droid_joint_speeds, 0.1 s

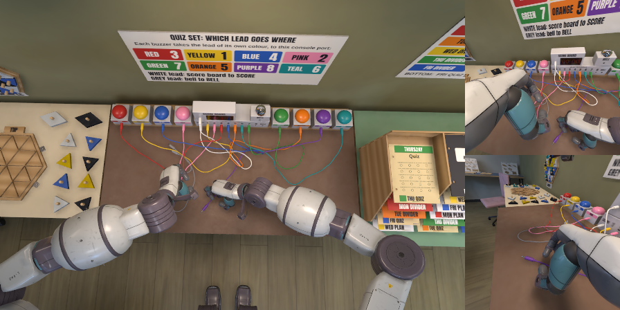R joints 100 36 -107 99 101 -28 5, 620 56 52, -35 26 -90, 60 80 -1, 11, tips 24 36 133, 26 80 136, 9 55 93. L joints 109 55 -90 122 62 -78 105, 665 143 256, -5 -36 -93, -86 -45 22, 10, tips 24 -36 133, 26 -80 135, 9 -55 93. Torso joints 493. Base. Camera 558 -4 1236, 22 0 -98, 2 -100 1

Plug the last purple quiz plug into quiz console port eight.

[-0.08, -0.17, -0.04, -0.11, -0.13, 0.09, 0.11, 0.91, 0.000, 0.000, 0.000, 0.000, 0.000, 0.000, 0.000, 0.000, 0.000, 0.00, 0.00, 0.00, 0.00, 0.00, 0.00, 0.00, 0.91, 0.000, 0.000, 0.000, 0.000, 0.000, 0.000, 0.000, 0.000, 0.000, 0.000, 0.000, 0.000, 0.00]
